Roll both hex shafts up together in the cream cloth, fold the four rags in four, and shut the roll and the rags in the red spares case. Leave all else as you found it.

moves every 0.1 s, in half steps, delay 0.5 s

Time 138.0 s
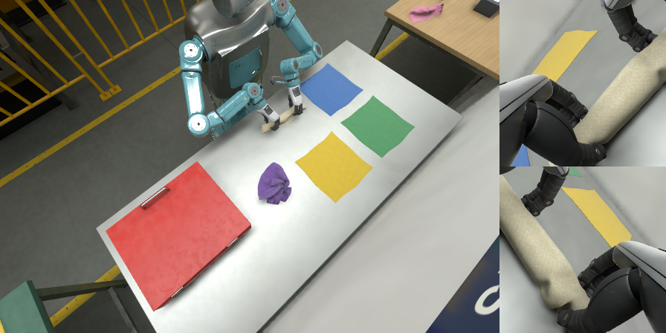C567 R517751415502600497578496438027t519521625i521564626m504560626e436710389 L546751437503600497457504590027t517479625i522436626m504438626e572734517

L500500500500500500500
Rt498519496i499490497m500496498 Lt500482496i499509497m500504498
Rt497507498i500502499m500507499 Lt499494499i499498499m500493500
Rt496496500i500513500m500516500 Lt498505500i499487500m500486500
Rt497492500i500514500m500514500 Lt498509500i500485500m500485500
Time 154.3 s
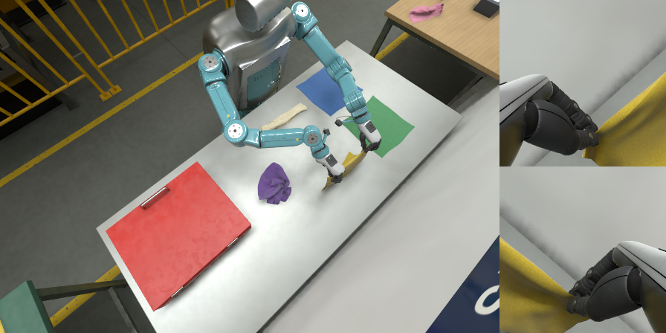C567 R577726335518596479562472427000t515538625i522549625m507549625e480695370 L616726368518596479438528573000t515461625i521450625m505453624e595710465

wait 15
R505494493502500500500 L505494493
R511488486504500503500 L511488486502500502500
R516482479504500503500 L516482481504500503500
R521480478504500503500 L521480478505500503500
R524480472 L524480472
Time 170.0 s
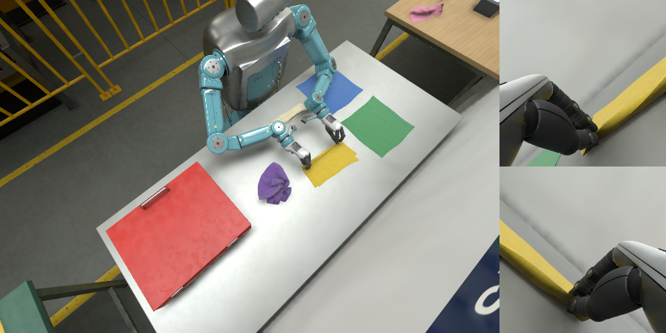C567 R557750359539580454552440439000t515538625i521549625m505549625e455720374 L595750392539580454448560561000t515461625i521451625m503453624e591738497

R498498502t500499500i500501500 L498498502
R495492505502500500500 L495492505502500500500
R492486511504500503500 L492486511
R494488509 L494488509502500500500
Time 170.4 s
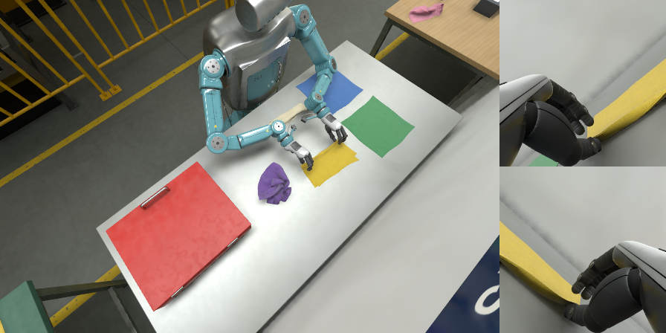C567 R556750359539580454552440439022t515528624i521564625m504566625e455719373 L595750392539580454448560561021t515472624i521435626m504437624e591738497

R497496504
hold
hold
hold
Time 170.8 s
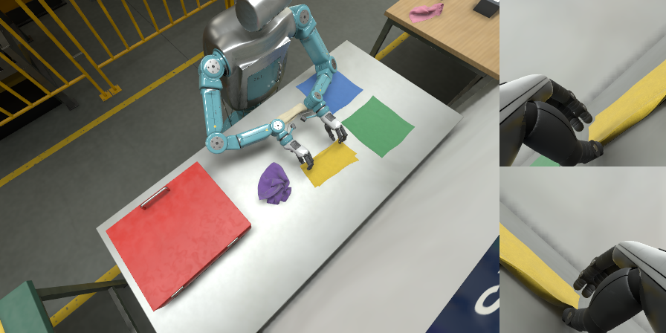C567 R555748360539580455552441439027t515526624i521568625m504568626e454719373 L594748393539580455448560561027t515474625i521432625m504433625e591738497

R495480507505500503500t500494500i500506500m500506500 L495486505503500505500t500504500i500496500m500496500
R487458516511500508500t500491500i500509500m500508500 L490470510507500507500t500509500i500492500m500491500
R472442519516500513500m500507500 L485456515510500510500e514482480
R458438518521500518500 L485450515514500511500
R443442511522500521500e472446476 L487444512510502512500
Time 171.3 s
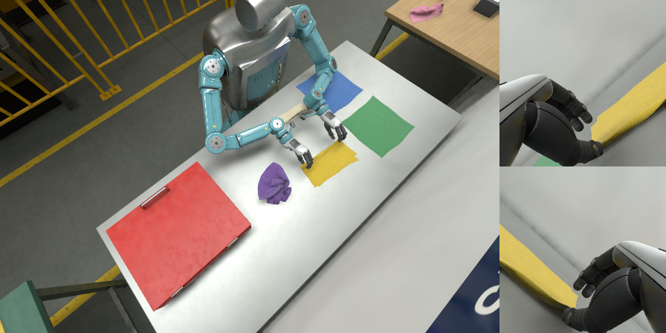C567 R555747361538581455553441438027t515526624i521568625m504568626e454718373 L594747394538581455448559562027t515474625i521432625m504433625e591738497

R432450505522500521500e460442478 L488444508502506513500
R424456501522500521500 L491444504495508515500
R421460499524500521500 L496446501491510515500
R419462496524500521500 L496446497489510514500
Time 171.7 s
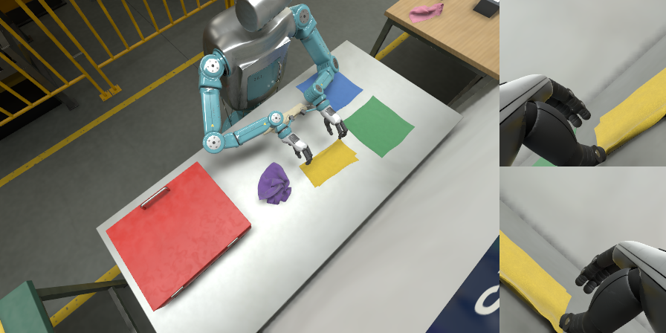C567 R550739364532587463556451434043t515518624i521576625m504576626e453714371 L591741396534585460445553565042t515481625i521425625m504424626e592736495

R419462496523500519500 L497446495489510516500
R419462496523500519500 L497446495489510516500
R419462496524500521500 L497448495489512514500
R419460496524498521500 L497448495487512514500
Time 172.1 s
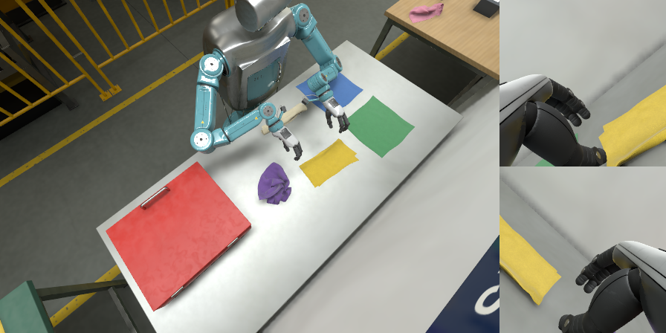C567 R535729366519596477562470427044t515517624i521576625m504576626e445703366 L589729398523588459443547568044t515482625i521424625m504424626e595732492

R419462496524500521500 L497448495487510516500e513484494
R419462496524500521500 L497446493489510516500e512482492
R419462496524500521500 L497446493489510516500e510484490
R419462496522500521500 L497448495489510514500
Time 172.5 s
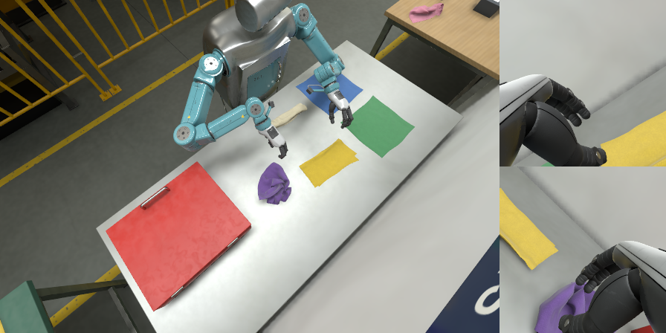C567 R518721366506600493565491425044t515517624i521576625m504576626e432694366 L587718397510586450443546568044t515482625i521424625m504424626e597730491

R423464497523500519500 L497450495489510514500
R440472496517500516500 L497460495492508511500
R460482496512500511500 L496474497495506507500
R480490498507500505500 L500488498
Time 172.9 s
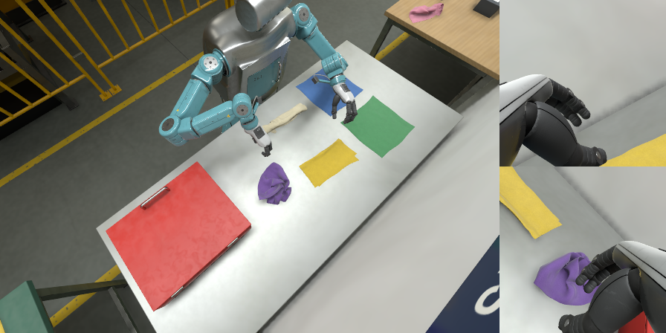C567 R500713366491599510565514426044t515517624i521576625m504576626e421686369 L586706395496582443443545569044t515482625i521424625m504424626e600727489

L500496498498502502500
L500500500
hold
hold
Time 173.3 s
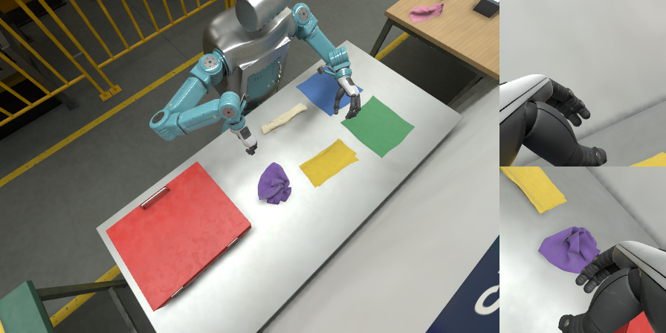C567 R486706366479595524563532429044t515517624i521576625m504576626e414682372 L585697394485577438444545569044t515482625i521424625m504424626e601724487

B499498500
B499491500
B498482500
B497472500
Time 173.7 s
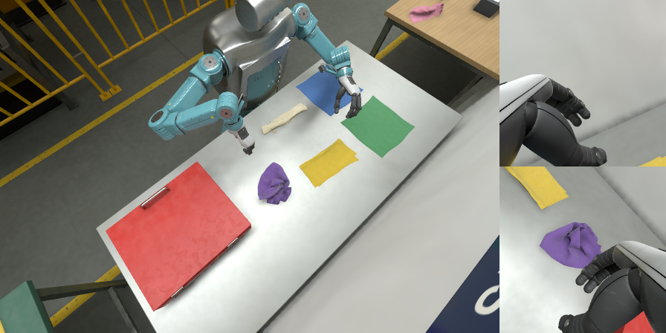C567 R484705366478594526562534430044t515517624i521576625m504576626e413681373 L585696394484576437444545570044t515482625i521424625m504424626e601724487

B496463500
B496455500
B495448500
B494442500
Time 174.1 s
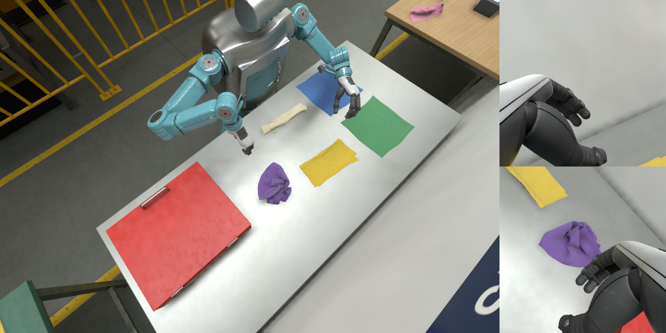C567 R482705365478594526562534430044t515517624i521576625m504576626e412681372 L583696393484576437444545569044t515482625i521424625m504424626e600724486

B494438501
B493435501
B493433500
B493433500
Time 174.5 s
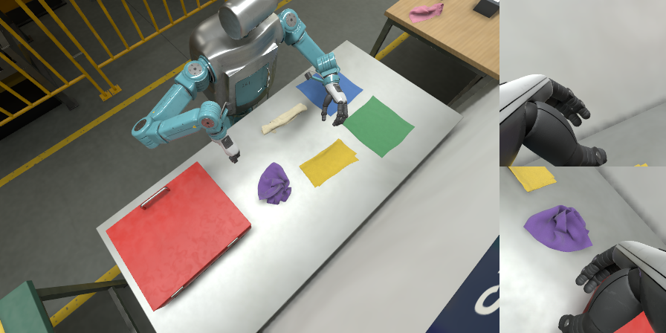C567 R468705356478594526562534430044t515517624i521576625m504576626e399681364 L569696383484576437444545569044t515482625i521424625m504424626e587724478

B494433500
B494435500
B494439500
B494445501
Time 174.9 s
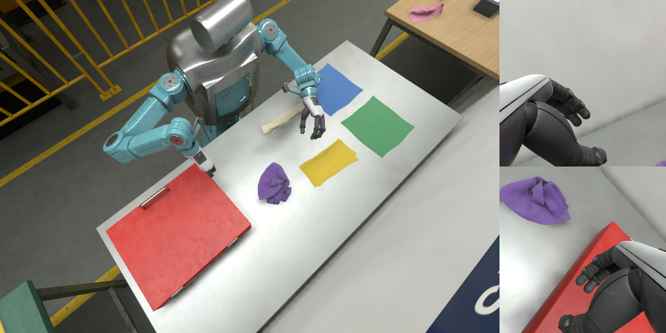C567 R444705340478594526562534430044t515517624i521576625m504576626e376681349 L545696368484576437444545569044t515482625i521424625m504424626e564724464

B495451501
B496458500
B496465500
B497474500
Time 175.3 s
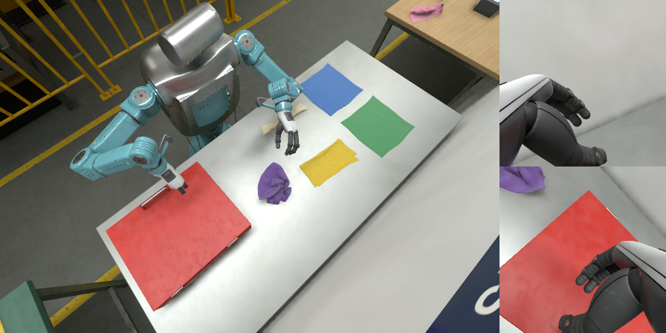C567 R420705324478594526562534430044t515517624i521576625m504576626e352681333 L521696352484576437444545569044t515482625i521424625m504424626e539724447

B498484500
B500493500
hold
hold
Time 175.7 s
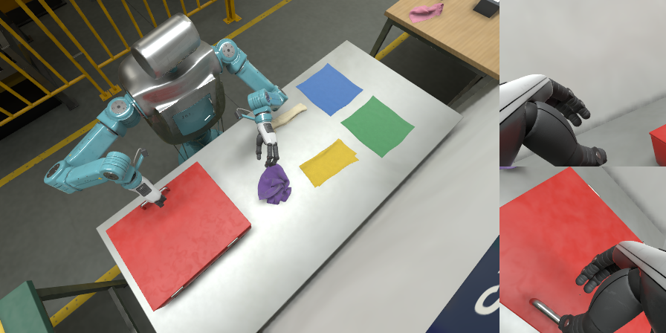C567 R402705313478594526563534430044t515517624i521576625m504576626e333681321 L503696341484576437444545569044t515482625i521424625m504424626e521724435

hold
hold
hold
hold
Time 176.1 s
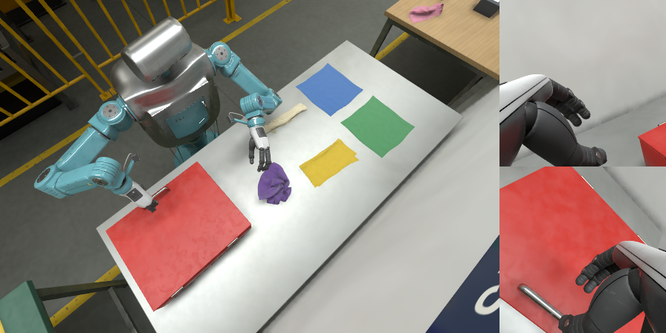C567 R397705310478594526563534430044t515517624i521576625m504576626e326681316 L498696338484576437444545569044t515482625i521424625m504424626e514724431

R497514504t500502500i500499500m500499500
R493528507t500506500i500496500m500497500
R490542510t500502500i500499500m500499500
R487550514t500506499i500496499m500497499
R485556513t500499500i500501500m500500499
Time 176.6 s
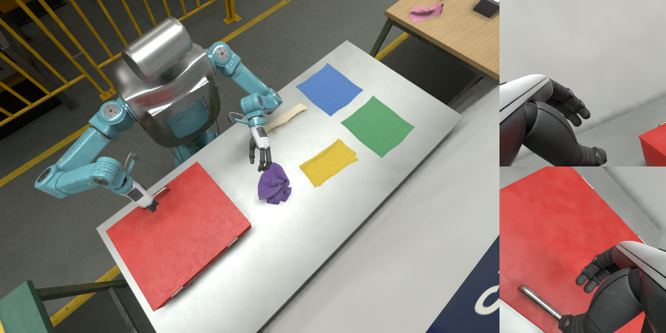C567 R398705310478594526563534430044t515517624i521576625m504576626e326681316 L498696338484576437444545569044t515482625i521424625m504424626e514724431

R487554512i500501500
R490540510m500501501
R493526507500502500500
R495514503
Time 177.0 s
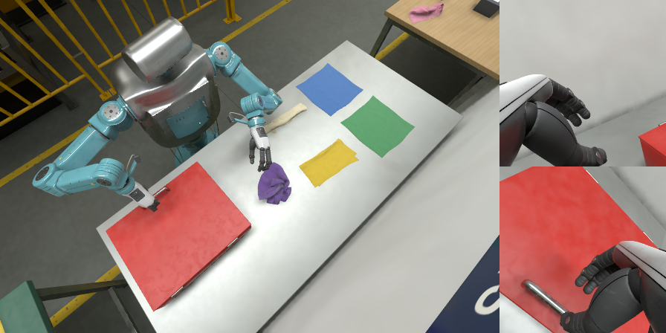C567 R396712311478594526563534430039t515521624i521574625m504574626e323682318 L498696338484576437444545569044t515482625i521424625m504424626e514724431

R500506502500500500500
hold
hold
hold
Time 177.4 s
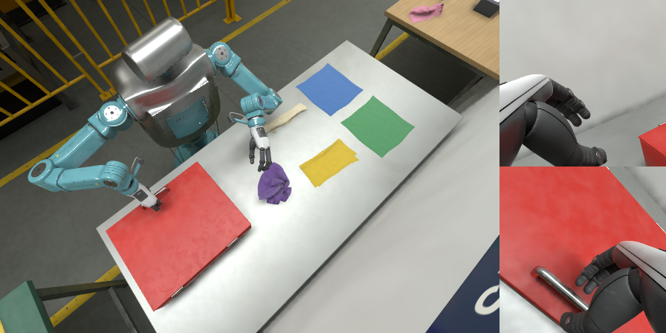C567 R393722314477594526562534430039t515520624i521575625m504574625e318682322 L498696338484576437444545569044t515482625i521424625m504424626e514724431

hold
hold
R502500498
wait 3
Rt500502500i500498500m500496499
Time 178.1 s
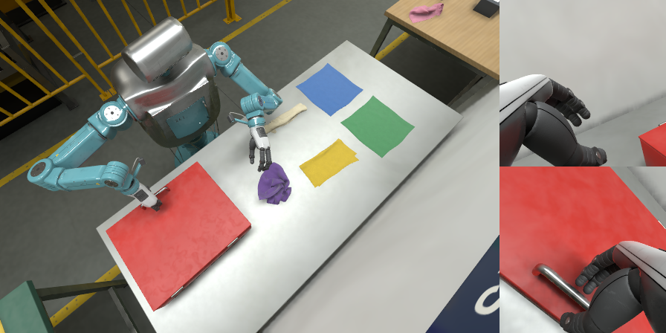C567 R393723314478594526562534429040t515520624i521575625m504574626e317682323 L498696338484576437444545569044t515482625i521424625m504424626e514724431

Rt500504500i500496500m500494499
Ri500496500
Rt500504500i500496500m500495500
Rt500503500i500496500m500496500
Rt500503500i500496500m500496500
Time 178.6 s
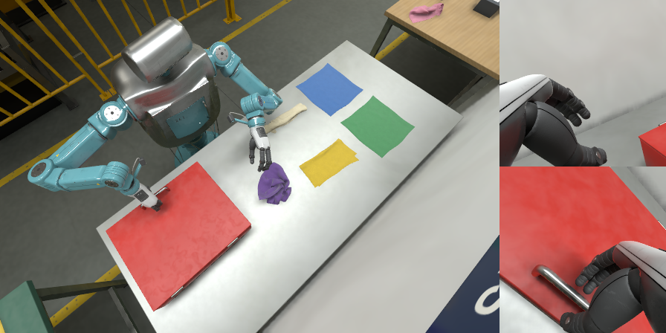C567 R394723314478594526562534429039t515520624i521574625m504573626e317682323 L498696338484576437444545569044t515482625i521424625m504424626e514724431

Rt500503500i500496500m500496500
Rt500503500i500496500m500496500
Rt500503500i500496500m500496500
Rt500503500i500496500m500496500
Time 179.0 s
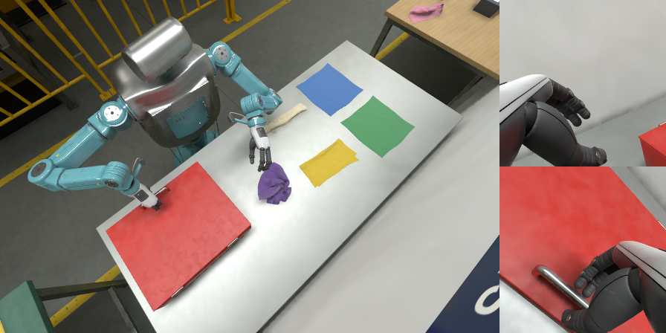C567 R394723314478594526562534429029t515524624i521570625m504567625e317682323 L498696338484576437444545569044t515482625i521424625m504424626e514724431

Rt500504500i500496500m500496500
Ri500496500m500496500
Rt499504500i500496500m500495500
Rt499504500i500495500m500498500
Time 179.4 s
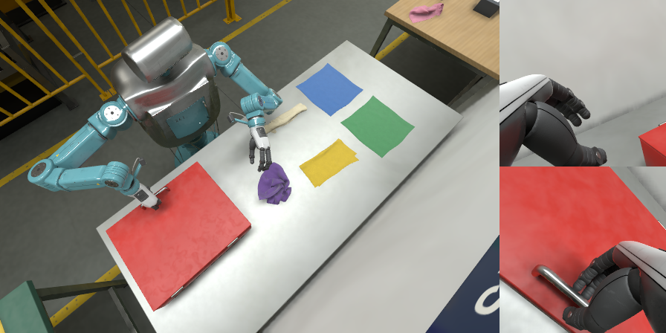C567 R394723314478594526562534429021t516528624i521565625m504562625e317682323 L498696338484576437444545569044t515482625i521424625m504424626e514724431

Rt500504500i500495500m500501500
Rt500504500i500495500
Rt500503499i500497499m500497499
Rt501513496i499491496m500493498
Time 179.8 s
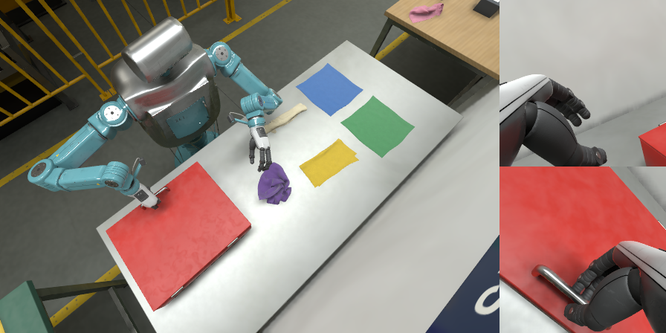C567 R394723314478594526562534429012t516532624i521560625m504558625e317682323 L498696338484576437444545569044t515482625i521424625m504424626e514724431

Rt502521491i499485493m501491496
Rt503524490i499484493m501491496
Ri499484493m501491496
hold
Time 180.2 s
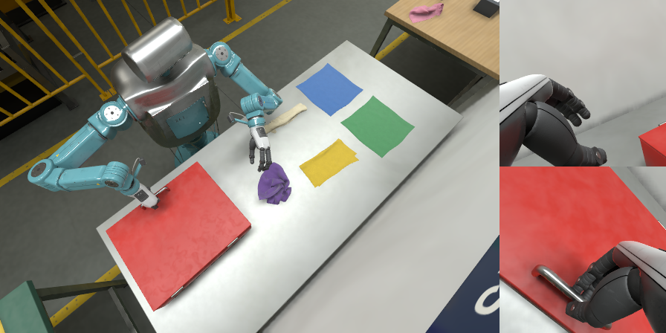C567 R394723314478594526562534429007t515535624i521556626m504558626e317682323 L498696338484576437444545569044t515482625i521424625m504424626e514724431

hold
hold
hold
hold
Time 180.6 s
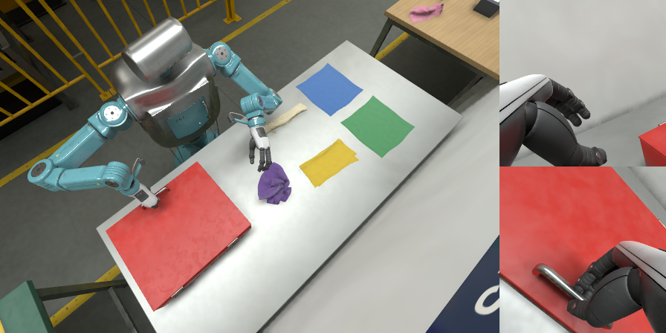C567 R393723314477594526562534430002t515538623i521555625m504555625e317682323 L498696338484576437444545569044t515482625i521424625m504424626e514724431

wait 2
R500494500
hold
R500488498
R502482498
R503476496498500500500
R503472496
R503466495498500498500
R505464495
R507456493498500500500
